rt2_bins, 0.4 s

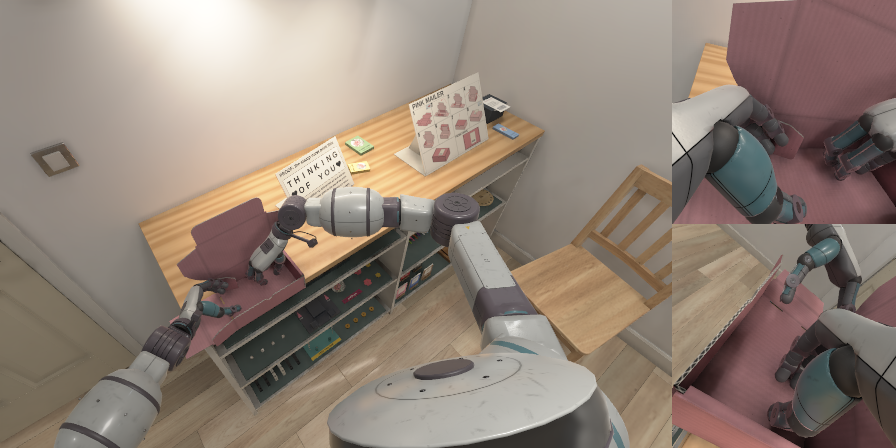R 778 -47 875, 10 1 -99, -1 100 1, 29, tips 21 33 154, 30 82 155, 6 83 155. L 763 97 902, 2 -76 -64, -100 -3 0, 68, tips 21 -13 153, 30 -102 154, 5 -102 154. Base. Camera 137 139 1839, 54 -38 -75, -59 -81 -1

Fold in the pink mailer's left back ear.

0 128 128 128 128 128 128 199 128 128 127 128 129 128 128 128 128 131 117 128 128 128 128 106 128 128 128 128 127 129 128 128 128 128 128 128
